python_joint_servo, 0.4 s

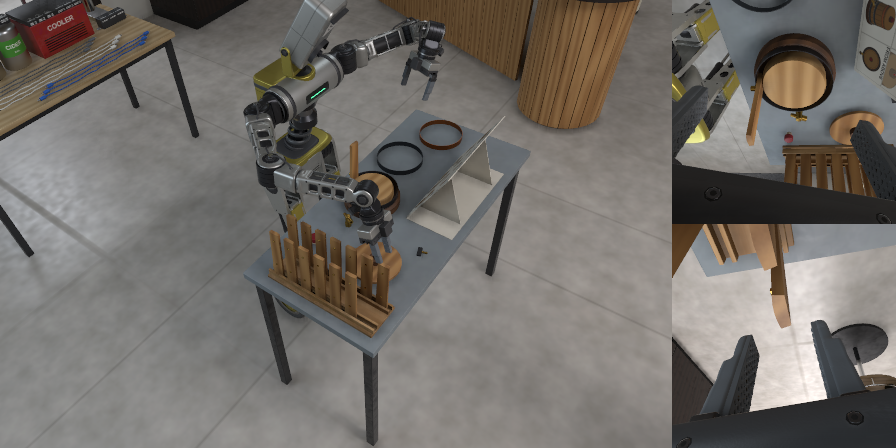R joints 97 42 -98 62 -94 72 -163, 630 -335 256, 33 -6 -94, -7 99 -8, 41. L joints 94 71 -64 112 -58 106 124, 336 263 382, -11 -32 -94, 95 -31 0, 110. Torso joints 475. Base. Camera 1235 -1187 1499, -46 51 -73, 77 63 -6
right.servo_j([1.692, 0.725, -1.716, 1.090, -1.639, 1.262, -2.837])
right.gripper.move(0.041)
left.servo_j([1.632, 1.236, -1.112, 1.962, -1.014, 1.857, 2.164])
left.gripper.move(0.110)
torso.move(0.475)
base.move(0.000, 0.000, 0.000)

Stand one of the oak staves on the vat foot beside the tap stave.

right.servo_j([1.663, 0.721, -1.711, 1.067, -1.642, 1.220, -2.821])
